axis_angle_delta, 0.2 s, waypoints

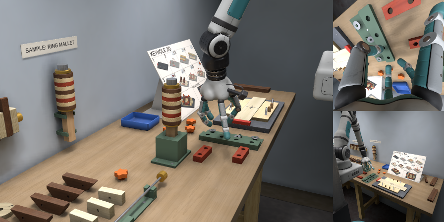R 434 120 934, -2 -23 -97, 98 21 -7, 48, tips 0 -32 147, 109 -35 133, 19 26 147, -19 26 147, -109 -35 132. Base. Camera 129 1112 1309, 42 -85 -32, -90 -44 -1

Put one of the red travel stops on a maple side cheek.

position: 0.0 6.0 -0.5; rotation: -0.38 0.38 0.84 1.0; gripper: 4.9; thumb: 0.0 0.0 0.0; index: 0.4 -0.2 -0.4; middle: 0.0 -0.1 0.0; ring: 0.0 0.0 0.0; little: -0.3 -0.1 -0.4
base: 0.0 0.0 0.0
